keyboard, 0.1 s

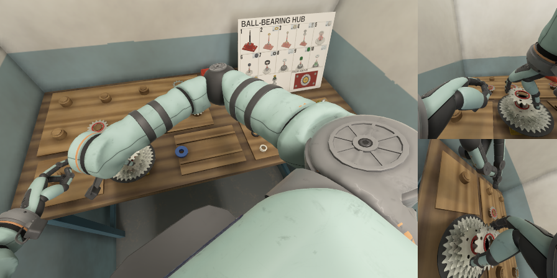R -221 475 235, 24 95 20, -78 7 62, 77, tips 14 8 106, 18 97 100, 3 98 104. L -295 442 152, 47 70 53, 61 18 -77, 0, tips 28 -65 80, 24 -92 102, 4 -34 54. Base. Camera 578, 4 84 54, 100 -5 0

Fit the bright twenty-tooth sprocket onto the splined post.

R> w1 x15
